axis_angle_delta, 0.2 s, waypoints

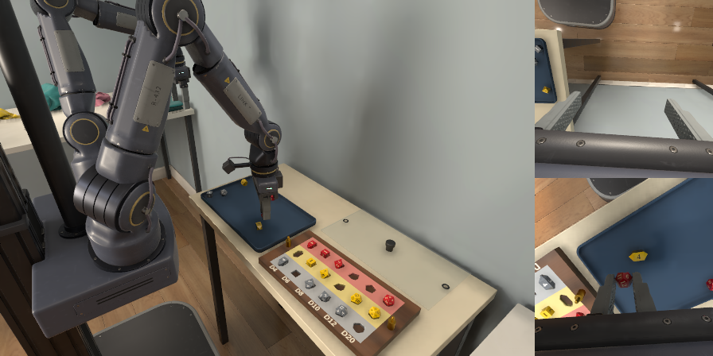R 396 -184 856, 0 1 -100, 36 93 1, 22. L 371 330 1039, 0 0 -100, 0 100 0, 110. Base. Camera 32 -793 1363, 46 74 -49, 84 -53 -2

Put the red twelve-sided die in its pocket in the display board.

right position: 1.4 -5.4 0.0; rotation: -0.11 0.03 -0.99 4.5; gripper: 0.0
left rotation: 0.99 -0.16 0.01 0.1
base: 0.0 0.0 0.0
